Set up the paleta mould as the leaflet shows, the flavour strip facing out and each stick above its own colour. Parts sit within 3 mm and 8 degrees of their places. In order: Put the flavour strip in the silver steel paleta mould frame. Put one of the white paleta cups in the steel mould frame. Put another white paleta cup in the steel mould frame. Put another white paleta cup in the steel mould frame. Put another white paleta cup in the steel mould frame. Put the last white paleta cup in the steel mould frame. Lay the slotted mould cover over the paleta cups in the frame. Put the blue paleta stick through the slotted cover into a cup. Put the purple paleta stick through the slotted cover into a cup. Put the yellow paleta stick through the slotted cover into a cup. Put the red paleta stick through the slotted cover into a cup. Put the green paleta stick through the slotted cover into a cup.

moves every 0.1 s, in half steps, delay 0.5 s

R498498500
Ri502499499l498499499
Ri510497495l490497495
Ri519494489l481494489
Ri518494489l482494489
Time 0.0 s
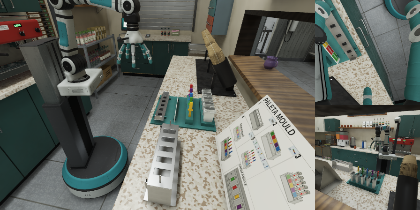C533 R469561461500600500495500600158t500410647i585472647m553573647r447573647l415472647e373490493

Ri516495489l484495489
Ri511496491l489496491
Ri507498494l493498494
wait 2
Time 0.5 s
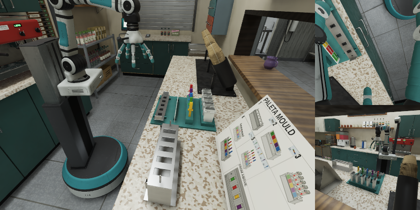C533 R469561461500600500495500600158t500410647i601467638m553573647r447573647l399467638e373490493

R498502498500504500500t500504500m498497500r502497500
R498506498500512500500t500507500m496494500r504494500
R498506500500512500500t500510500m494492500r506492500
R498502500500506500500t500510500m494492500r506492500
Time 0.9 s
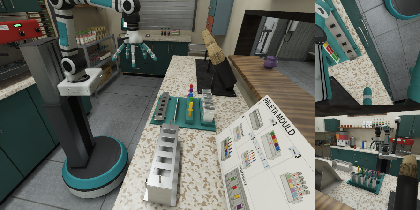C533 R469561461500600500495500600158t500410647i612464630m553573647r447573647l388464630e373490493

Rt500508500m494492500r506492500
Rt500506500m494492500r506492500
Rt500505500m494491500r506491500
Rt500506500m494491500r506491500
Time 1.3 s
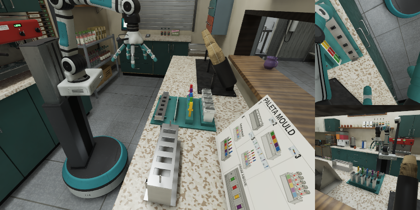C533 R469562461500600500502500600149t500418647i612464629m548567647r452567647l388464629e373490493

Rt500507500m494491500r506491500
R496496497t500508500m493491500r507491500
Rt500508500m493491500r507491500
Rt500508500m493491500r507491500
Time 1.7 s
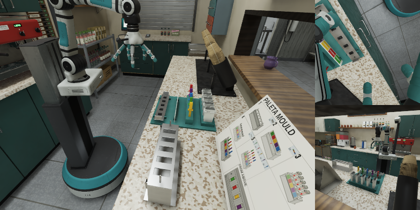C533 R469562461500600500502500600125t500427647i612464629m541556647r459556647l388464629e373490493

Rt500508500m493491500r507491500
Rt500508500m493491500r507491500
Rt500508500m493491500r507491500
R498494500t500509500m493490500r507490500
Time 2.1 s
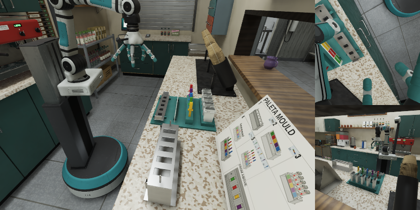C533 R469562460500600500502500600101t500437647i612464629m533545647r467545647l388464629e373490493

R498484500t500510500m493490500r507490500e498484500
R498468500t500511499m493490499r507490499e500466500
R498456500t500511499m493490499r507490499e500458500
R498448500t500511500m493491500r507491500e498458500
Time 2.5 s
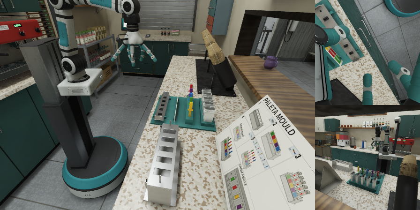C533 R469562460500600500502500600077t500447647i612464629m525535647r475535647l388464629e373490493

R498450498t500511500m497496500r503496500e498458500
R498454498t500511500m497496500r503496500e500458500
R498460500t500511500m498496500r502496500e500458500
R498458500t500511500m498497500r502497500e498458500
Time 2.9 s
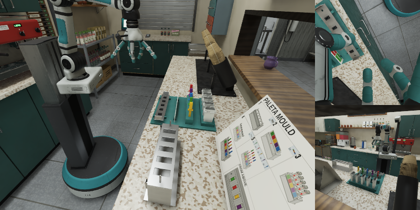C533 R469555461500600500502500600049t500460646i612464629m517523647r483523647l388464629e373484493

R498458500t500505497i499500501m496494497r504494497l501500501e500458500
R498458498t500512493i495501504m492489493r508489493l505501504e500458500
R498462498t500501500i501500500m500501500r500501500l499500500e500458500
R498472500t500503500i500500501m499499500r501499500l500500501e500460500
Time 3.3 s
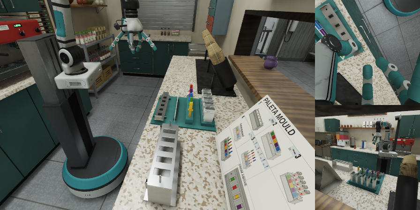C533 R469545461500600500502500600030t500474647i612464629m512517647r488517647l388464629e373474493

R496486499t500506497i496502504m497496497r503496497l504502504e500478500
Rt500511494i494502505m494491494r506491494l506502505
Rt500495504i499500500m504505503r496505503l501500500
Rt500491506i504498496l496498496
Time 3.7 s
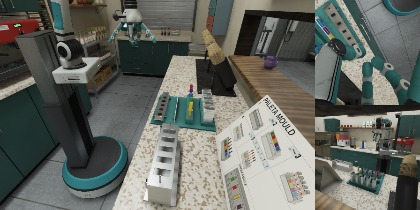C533 R469536461500600500502500600010t500485643i610464631m507510643r493510643l390464631e373465493

Ri506498495l494498495
hold
B504496500
Ri504499496l496499496 B513489500
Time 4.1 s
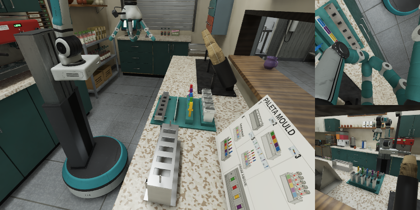C533 R469535461500600500502500600004t500490641i604466636m507507642r493507642l396466636e373462493

B523480500
Ri503499497l497499497 B532472500
B539466500
B544462501
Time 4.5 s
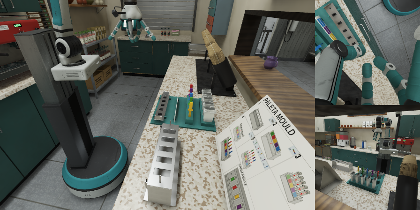C533 R469534460500600500502500600021t500481646i610464632m511515647r489515647l390464632e373462492

B546460501
Ri503499497l497499497 B544462500
B540465500
B535470500
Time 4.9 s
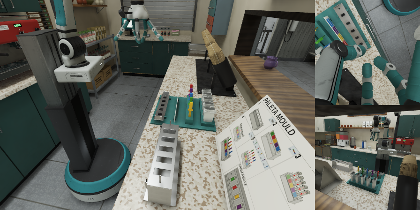C533 R483534449500600500502500600022t500481646i610464632m511515647r489515647l390464632e387462481

B527477500
B517485500
hold
hold
